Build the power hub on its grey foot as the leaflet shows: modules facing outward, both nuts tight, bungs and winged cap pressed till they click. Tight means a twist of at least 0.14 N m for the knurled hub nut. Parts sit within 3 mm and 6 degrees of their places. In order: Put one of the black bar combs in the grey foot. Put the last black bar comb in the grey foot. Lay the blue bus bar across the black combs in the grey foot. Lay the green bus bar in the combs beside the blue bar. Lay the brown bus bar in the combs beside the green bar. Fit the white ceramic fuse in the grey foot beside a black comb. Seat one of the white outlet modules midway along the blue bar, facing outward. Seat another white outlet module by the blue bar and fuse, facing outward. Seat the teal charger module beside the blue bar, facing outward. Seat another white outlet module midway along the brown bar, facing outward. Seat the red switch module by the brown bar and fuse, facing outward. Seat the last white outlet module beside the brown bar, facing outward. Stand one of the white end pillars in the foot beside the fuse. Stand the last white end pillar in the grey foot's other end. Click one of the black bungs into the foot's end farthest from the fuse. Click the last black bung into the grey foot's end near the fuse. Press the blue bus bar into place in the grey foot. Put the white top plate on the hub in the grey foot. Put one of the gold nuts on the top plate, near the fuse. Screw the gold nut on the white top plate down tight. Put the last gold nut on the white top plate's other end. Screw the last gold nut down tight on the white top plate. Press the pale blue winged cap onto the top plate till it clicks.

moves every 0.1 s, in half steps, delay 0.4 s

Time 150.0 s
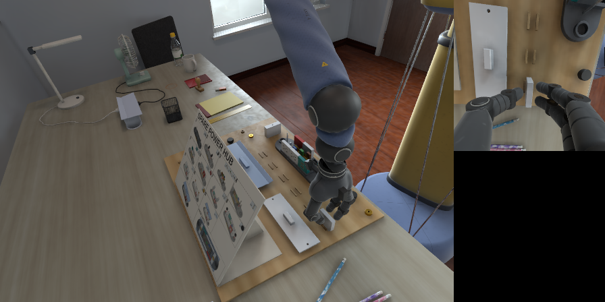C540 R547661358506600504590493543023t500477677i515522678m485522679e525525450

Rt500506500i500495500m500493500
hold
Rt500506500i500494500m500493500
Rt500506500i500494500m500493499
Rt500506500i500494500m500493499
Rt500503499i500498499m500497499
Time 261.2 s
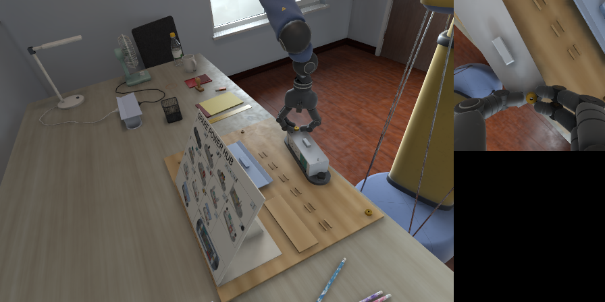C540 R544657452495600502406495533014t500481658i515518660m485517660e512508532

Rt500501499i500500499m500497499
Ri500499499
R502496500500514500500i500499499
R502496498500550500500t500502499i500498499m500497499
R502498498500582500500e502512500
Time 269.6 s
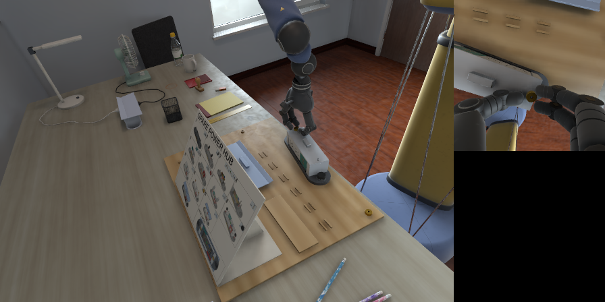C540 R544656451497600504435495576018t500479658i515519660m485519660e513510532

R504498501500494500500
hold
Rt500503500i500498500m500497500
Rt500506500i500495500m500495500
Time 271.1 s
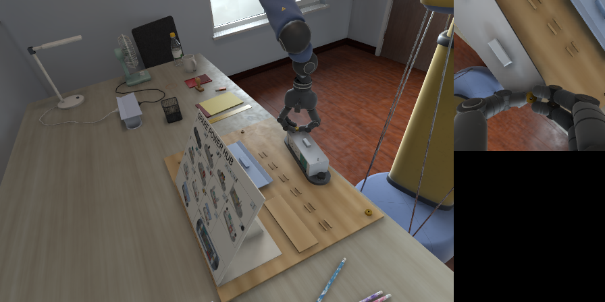C540 R544657452495600502408495539008t500483658i515514659m485515660e512508532

R502498498500600500500t500504498
R502496500502602500500m500496498e503512508
R502496500502602500500m500495498
R502498500500604502500
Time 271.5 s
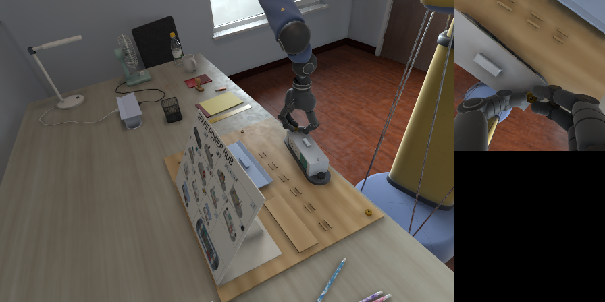C540 R544657452497600504437495578007t500484658i515513659m485514660e513511532

R502498500500604502500i500497499
R502496502500606500500e507512521
R502498502500606500500
R502498500500608500500
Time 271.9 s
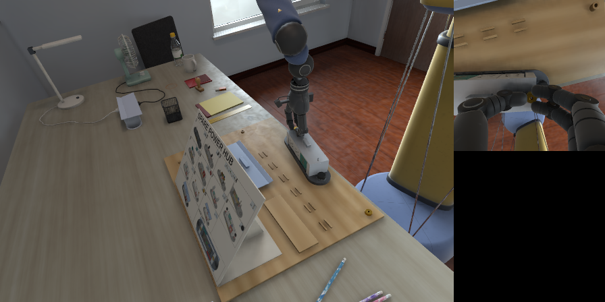C540 R543657451501600506505494600006t500485658i515512659m485514660e514514535

R502496500500608500500e511514531
R504496499500606500500
R504496499500604500500
R504496499500606500500e511512533
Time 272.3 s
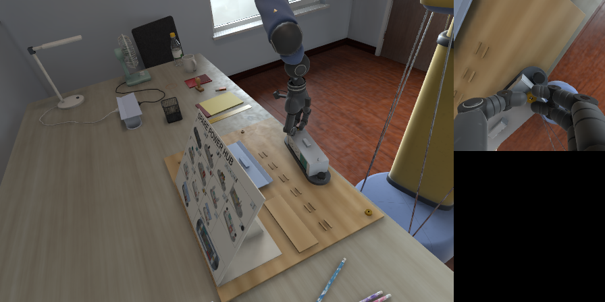C540 R543657452504600504573494568006t500484658i515512659m485513660e515517539

R504496499500604500500
R504496499500604500500e511508529
R504496499500604500500
R504496499500602500500
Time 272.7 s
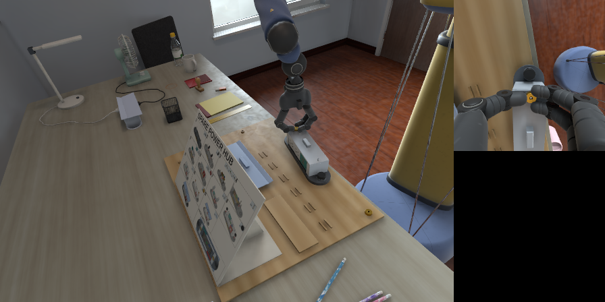C540 R543657452507600501600493499006t500484658i515512659m485513660e518519545

R504496499500600500500e510510523
R504496497500598500500
R504496497500600502500
R502496498500600502500e507510515
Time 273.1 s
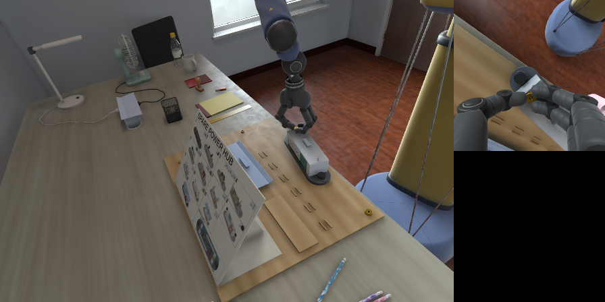C540 R543657453506600497572494431006t500484658i515512659m485513660e520522551

R502496498500598500500
R502496498500596500500e505510505
R502496498500594500500
R502496498500594502500e502510500
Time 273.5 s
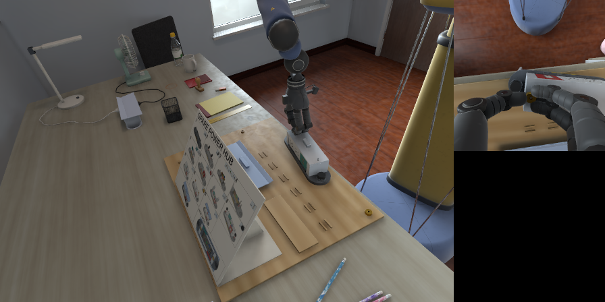C540 R544657453502600495508495401006t500484658i515511659m485513660e521524553

R502496498500594502500
R502496498500592500500e501510496
R502496498500590500500
R502496500500566500500
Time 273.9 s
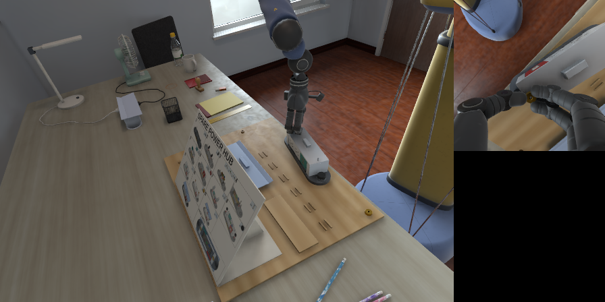C540 R544657452498600495443495418006t500484658i515511659m485513660e522527553

R502496500500530502500
hold
hold
Rt500502499i500500501m500497498
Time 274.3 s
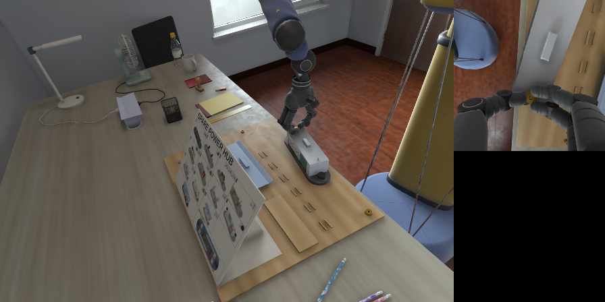C540 R544657452496600498405495469006t500484658i515511659m485513660e522530551

Rt500501500i500500501m500498499
Rt500499500i500500499m500501500
Rt500498500i500502500m500502500
Rt500497500i500503500m500503500
Rt500496500i500505500m500504500
Rt500493500i500509500m500508500
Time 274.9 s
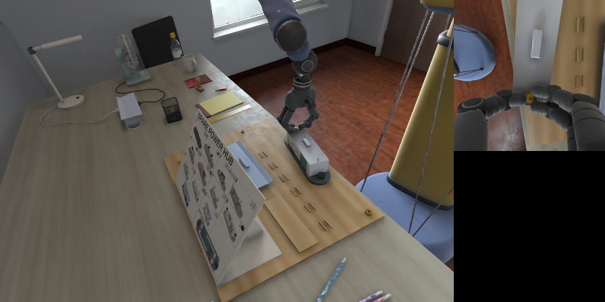C540 R544657452495600498403495475007t500483658i515512659m485513661e522530551

Rt500496500
Rt500498500i500505501
hold
hold
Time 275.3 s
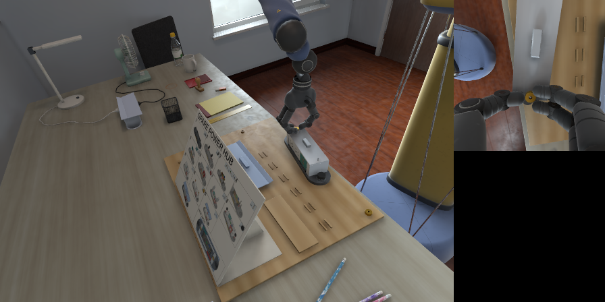C540 R544656452495600498403495475017t500478658i515517659m485518660e522530551

R502496500500474500500e499490506
R502494500500436500500
R502492500502412500500
R504494499502404502500e497484509
R504496499500404502500
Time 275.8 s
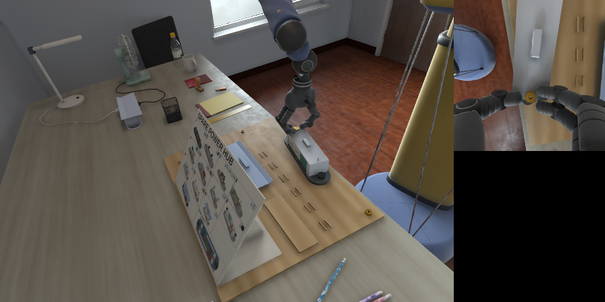C540 R544656452495600498404495474024t500476658i515522660m485523660e522529551

R504496501500406500500
R505496503500406500500
R504496501500404502500e497484509
R502498502500406502500
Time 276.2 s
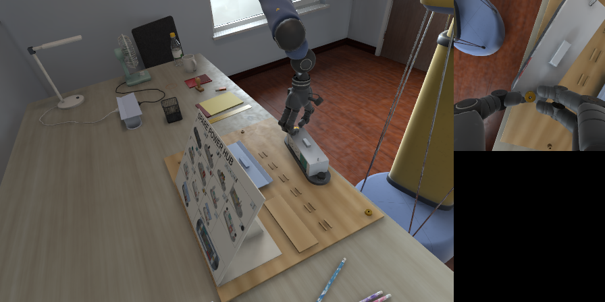C540 R544656452497600496437495422024t500476658i515522660m485523660e521526552

R502498502500406502500
R501498506500404502500e499486504
R499496504500404500500
R498496500500402500500
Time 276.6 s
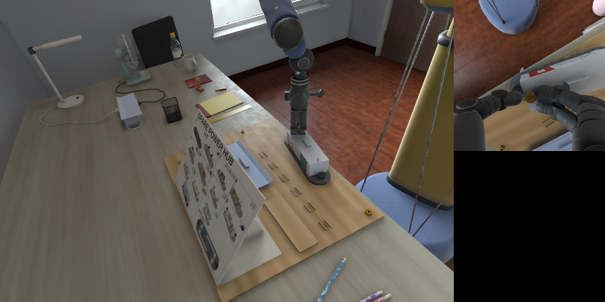C540 R545656452499600494501494400024t500476658i515522660m485523660e521524553

R498498500500400500500e495490493
R498496498500400500500
R496496499500400500500e491486483
R498498498500398500500
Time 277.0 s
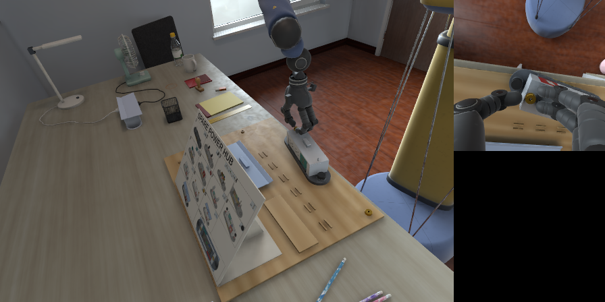C540 R544656453503600495564494424024t500476658i515522660m485523660e520521552

R497496496500396500500
R499498496500396500500e490490475
R499496494500396502500
R499496494500396502500e487484472
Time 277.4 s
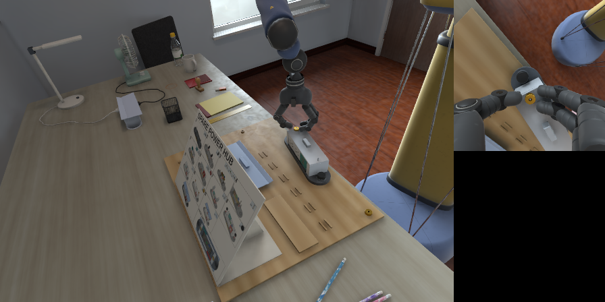C540 R543656453506600497599494485024t500476658i515522660m485523660e518519549

R501498494500394500500
R501498494500392500500
R503498493500394500500e489484471
R505496493500394502500
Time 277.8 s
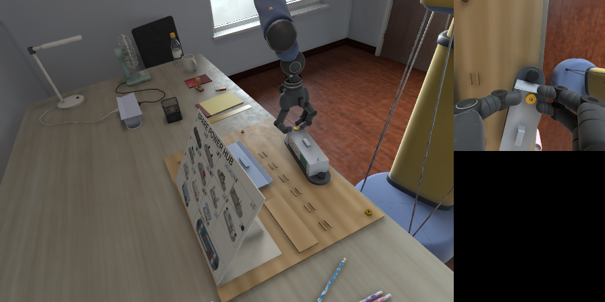C540 R543656453506600502582494557024t500476658i515522660m485523660e516516543

R505496495500392502500
R507496495500394500500e493486481
R508498497500394500500e493484483
R506498497500396500500e496488486
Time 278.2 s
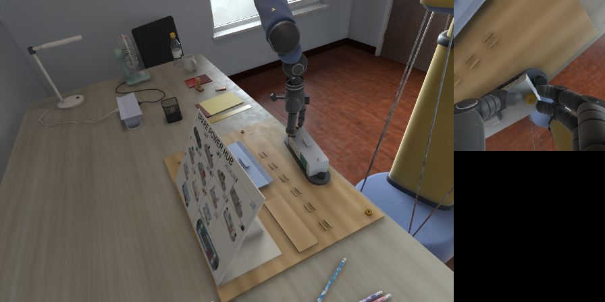C540 R542656452504600505519495598024t500476658i515522660m485523660e514513536

R508498497500398500500
R510498498498400500500e499488494
R510500498498400500500e498486498
R506500501498400502500e500488500
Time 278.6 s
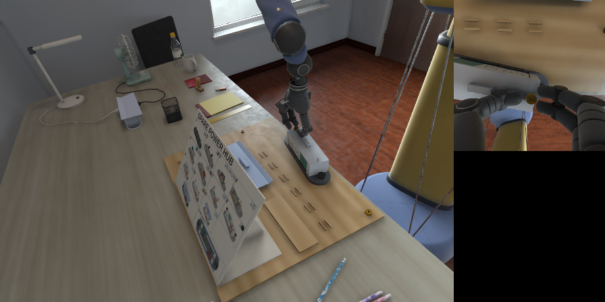C540 R543656451500600506445495583024t500476658i515522660m485523660e512511531

R506500501500428500500
R504498499500468500500
R502498500
R502498502500500500500
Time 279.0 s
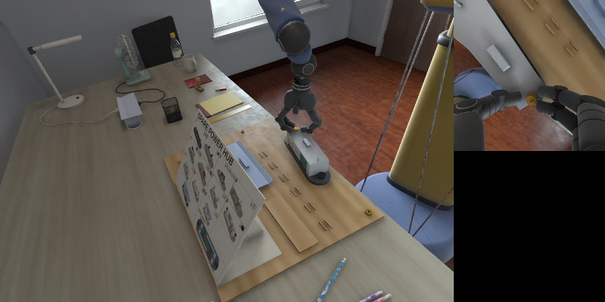C540 R544656450496600503404496526024t500476658i515522660m485523660e512508530

hold
Rt500503500i500498500m500498499
Rt500507500i500495500m500494499
Rt500506500m500495500
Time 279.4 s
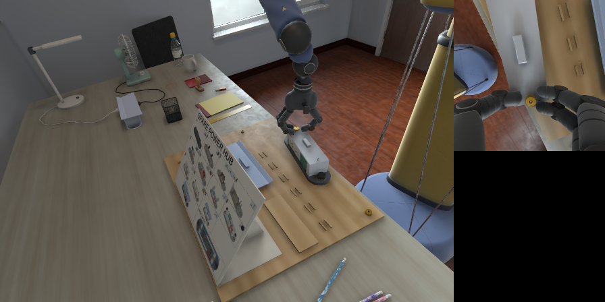C540 R544657450496600502400496503024t500476658i515522660m485523660e512507530

Ri500495500m500495500
Rt500502500i500495500m500501500
Rt500502500i500495500
Rt500498500i500495500
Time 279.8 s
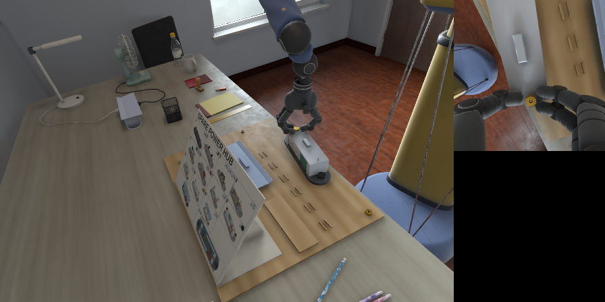C540 R544657451496600502400496503016t500481658i515519660m485520660e512507530

Ri500495500
Ri500495500
Rt500501500i500500499m500499500
Rt500508496i500496497m500494497
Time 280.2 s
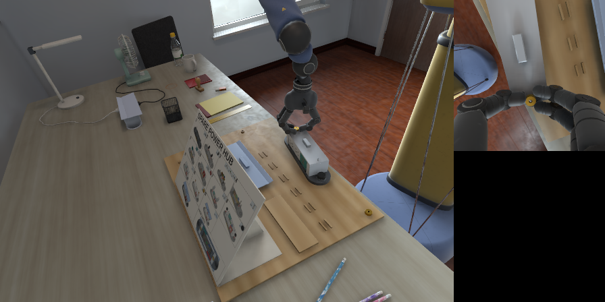C540 R544657451496600502400496503011t500483659i515513660m485520660e512507530

Rt500514493i500492495m500489495
Rt500514492i500490494m500487494
Rt500509494i500496497m500490495
Rt500508496i500499501m500489496
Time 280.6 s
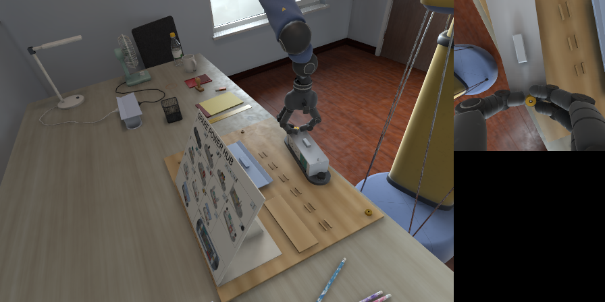C540 R544657451496600502400496503010t500482658i515509659m485520660e512507530

R500498498500528500500t500510494i500500501m500488494
R498498498500566500500t500511494i500498500m500486494
R496498499500592500500t500513492i500496498m500485493
R496498499500600500500t500514491m500484492e503512506
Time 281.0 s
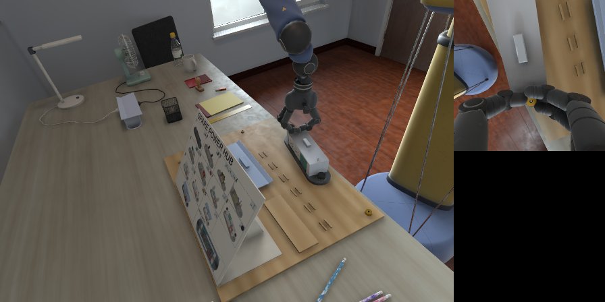C540 R544657451496600502400496503003t500486657i515501654m485520660e512507530

R496498501500602500500t500515491i500495498m500482492
R496498503500604500500
R497498505500606500500t500515491m500481491
R499500506500606500500t500516490i500495497e507514521
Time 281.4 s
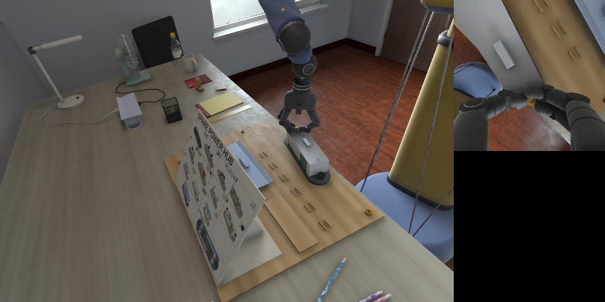C540 R543656450497600504413496549001t500486658i515500655m485520660e512510531

R501500506500606500500
R503500506500606500500
R503500508500608500500
R505500507500606500500e509512533
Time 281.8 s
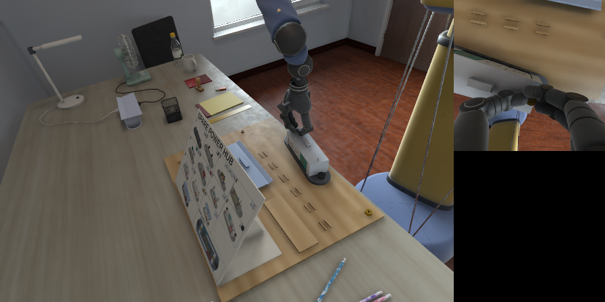C540 R542656451501600505470495595001t500487658i515499655m485520661e513513534

R507500507500606500500
R509498507500606500500i500495497m500480490
R511498504500608500500
R511500504500606500500e511510531
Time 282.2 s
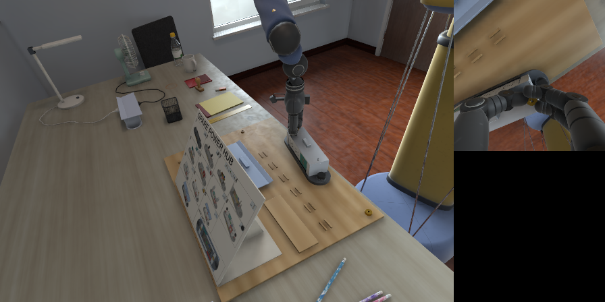C540 R542656452505600504544494590000t500487658i515499656m485520661e515516540

R512500502500604500500
R512498500500602500500
R512498498500602500500
R512498498500602500500e510512523
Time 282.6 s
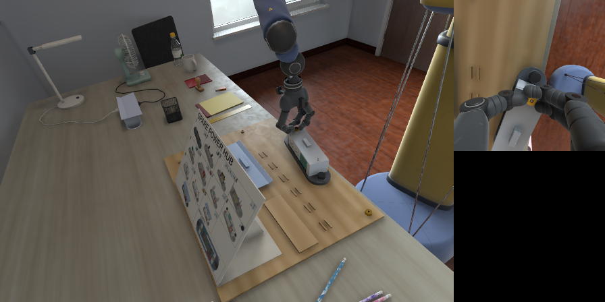C540 R542656453506600500594494534000t500487658i515499656m485520661e518518547

R512498496500600500500e508512513
R509498494500600500500e508514511
R509498492500598500500e506512509
R507498493500598500500e505514505
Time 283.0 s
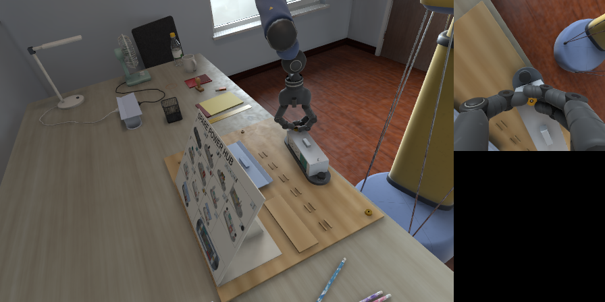C540 R543656454505600496592494462000t500487659i515499656m485520661e520521552

R507498491500594500500e505516503
R505498491500590500500e504514499
R503498491500582500500e502510498
R503498491500570500500e501510496
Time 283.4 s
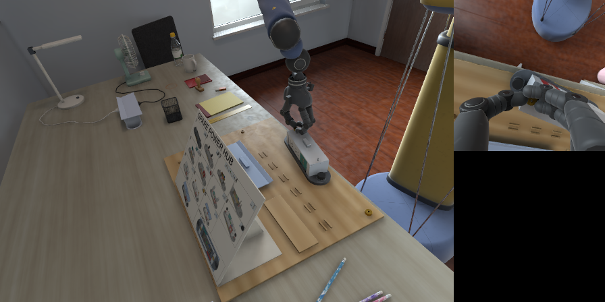C540 R545656454501600495545495411000t500487659i515499656m485520661e521523553

R503498491500558500500e501510496
R503498493500546500500e501508496
R505498493500534500500
R505498493500520500500
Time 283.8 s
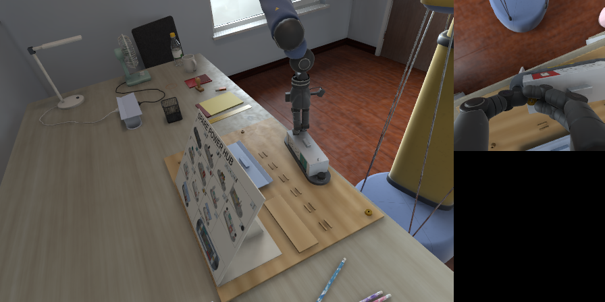C540 R545656453498600495485495401000t500487659i515499656m485519661e521526552

R505498493500510500500
hold
hold
R505498493500526500500
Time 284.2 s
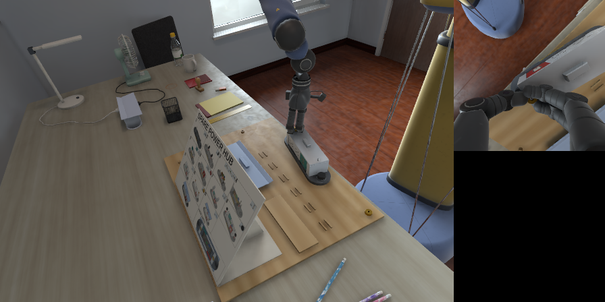C540 R545656453497600496456495410000t500487659i515499656m485519661e521527551

R505498491500552500500
R504498489500564500500e498508490
R504498489500560500500e498508488
R504498489500540500500e499506492
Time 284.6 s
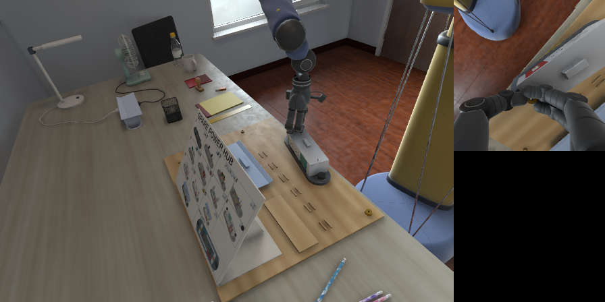C540 R545656453497600497452496412000t500487659i515499656m485519661e521527551

Rt500516491i500495497m500482490
hold
hold
Rt500508495i500497498m500491495
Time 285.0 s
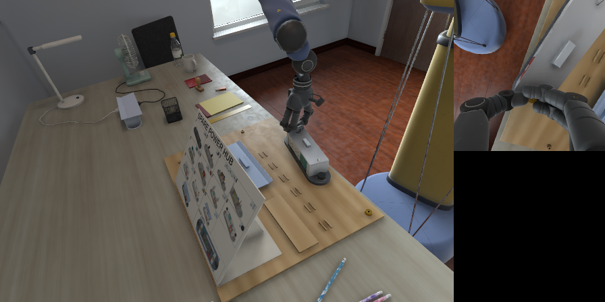C540 R545657452496600499420496440000t500487658i515498656m485517661e521529549

Rt500500499i500500499m500499500
Rt500498500i500502500m500501500
Rt500497500i500503500m500503500
Rt500497500i500504500m500505500
Rt500493501i500513502m500508500
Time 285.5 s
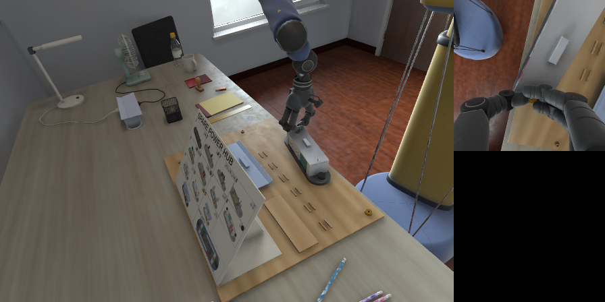C540 R545656452496600499419496442000t500487658i515498656m485517661e521529549

Rt500489501i500519503m500510499
Rt500492500i500517503m500505499
Rt500497500i500511502m500499499
Rt500501500m500495500
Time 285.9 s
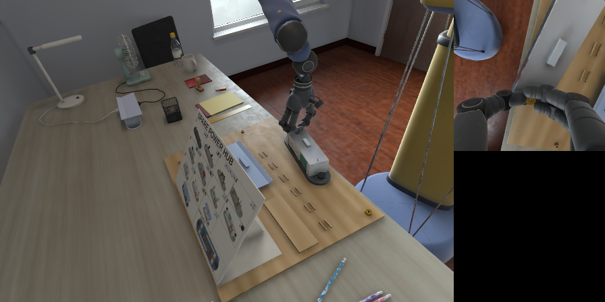C540 R545657451496600499418496442006t500483658i515502656m485521661e521529548

Ri500503501
hold
Rt500501500
hold
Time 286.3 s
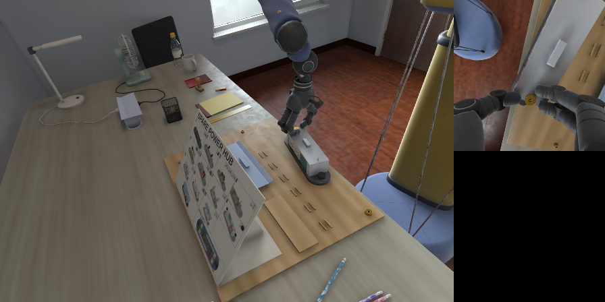C540 R545657451496600499419496442026t500474659i515520659m485526660e521529548

hold
R502484500
R503472495500494502500
R514458473498474500500
R526456445498448500500
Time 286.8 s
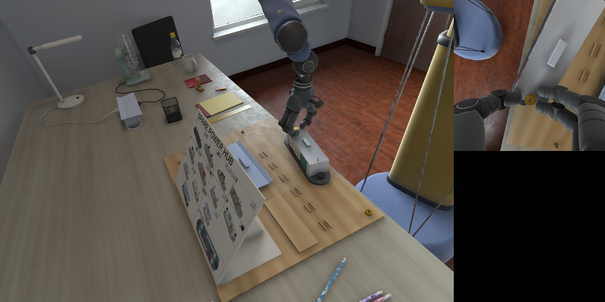C540 R545657451496600499419496442024t500476659i515522660m485522660e521529548

R535468417500420500500e478496427
R542490398500400500500
R547506387500390498500
R549512389500388498500e488518387
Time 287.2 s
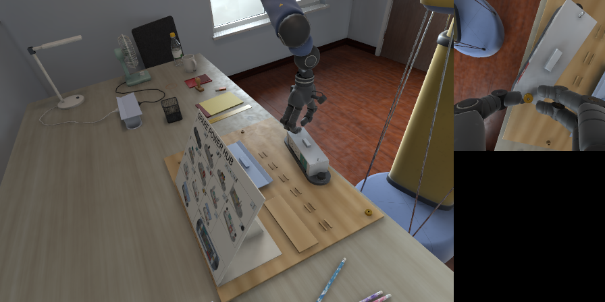C540 R547650446496600497431495428024t500476659i515522660m485522660e519527545

R549512389500386498500e492512374
R547510389500388500500e496510375
R549510387500388498500e503508368
R549512389500388498500e509504365
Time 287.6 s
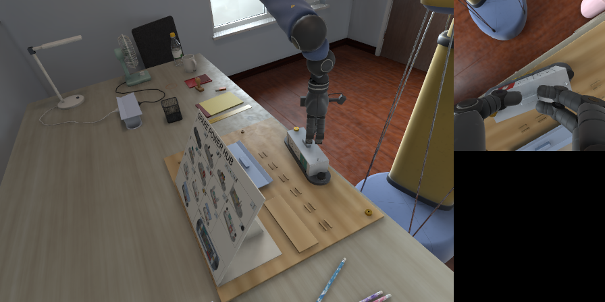C540 R556650424500600495499495400024t500476659i515522660m485522660e515530522

R549512387500388500500e514498360
R549512389500390500500e523494354
R549512387500388500500
R547516389500390500500
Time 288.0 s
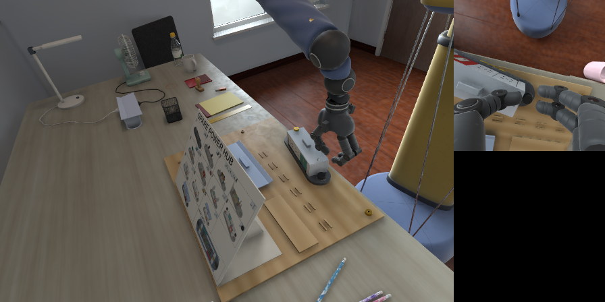C540 R565653401505600498573494431024t500476659i515522660m485522660e515531493

R548528395500394502500
R542540406500404502500e554498370
R529550441500436502500
R514548473498468500500
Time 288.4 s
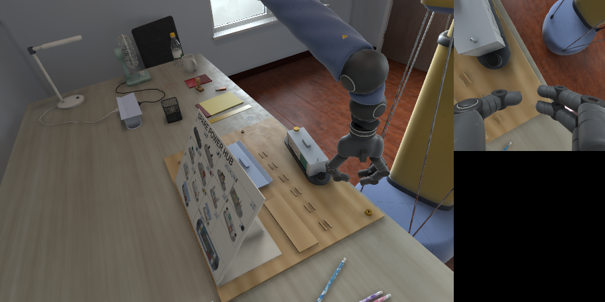C540 R575657378506600503600494504024t500476659i515522660m485522660e522530463

R504530497498490500500
hold
hold
hold
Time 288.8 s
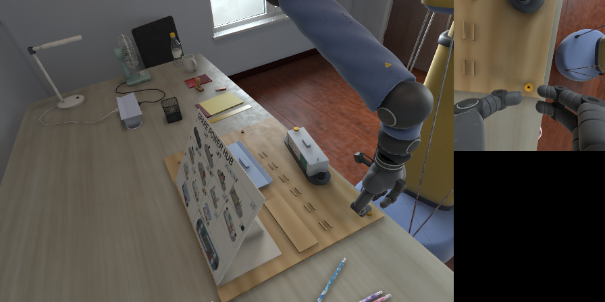C540 R580666364504600506586494550024t500476659i515522660m485522660e531531443

hold
hold
hold
hold
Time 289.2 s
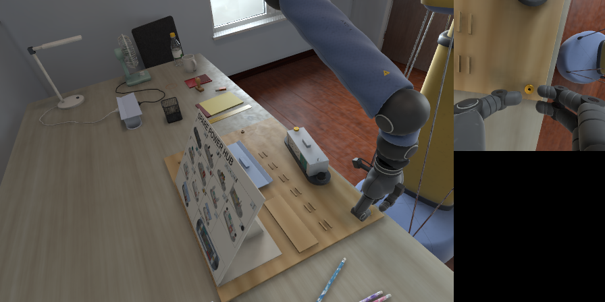C540 R580668364504600506585494552024t500476659i515522660m485522660e531532443

R502510500
R502520498500500502500
R502526498
R502522498
R502514502
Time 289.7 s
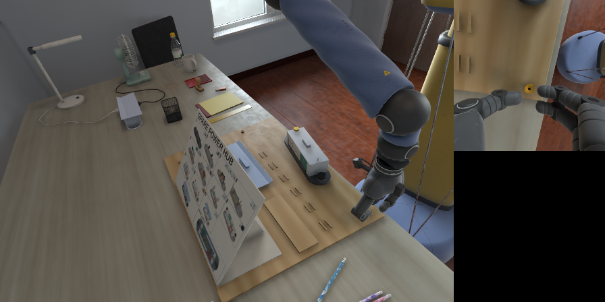C540 R580668364504600505586494551024t500476659i515522660m485522660e531532443

R502504502
hold
hold
hold
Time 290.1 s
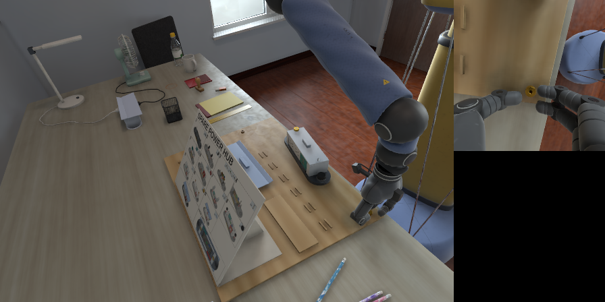C540 R580673363503600506586494551024t500476659i515522660m485522660e533535442

Rt500505500i500495500m500495500
hold
Ri500495500m500495500
Rt500503500i500495500m500495500
Rt500503500i500500501m500495500
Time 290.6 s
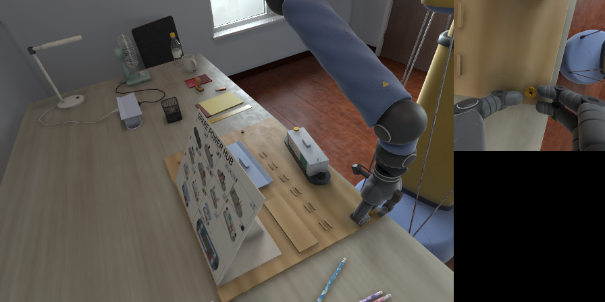C540 R580673364503600505586495551022t500477659i515522660m485521660e533535442

Rt500498500i500501500m500495500
Rm500495500
Rm500495500
Rm500495500
